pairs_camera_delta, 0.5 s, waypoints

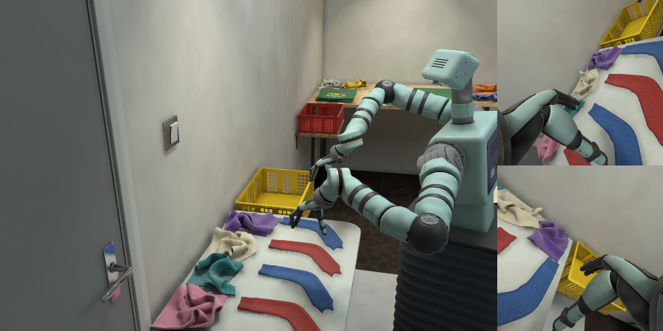R 278 61 1783, 4 93 36, -82 -18 54, 81, tips 13 -10 103, 18 89 104, 3 90 105. L 181 188 1432, 4 93 36, 82 18 -54, 81, tips 13 10 103, 18 -89 104, 3 -89 105. Base. Camera 997, -3 -93 -36

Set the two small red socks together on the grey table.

R: position x=+2 y=-1 z=+2 rotation rx=-0.1 ry=+0.0 rz=+0.0 | L: position x=+2 y=-2 z=+1 rotation rx=-0.1 ry=+0.0 rz=+0.0 | base forward=+2 left=+20 turn_left=+1.0
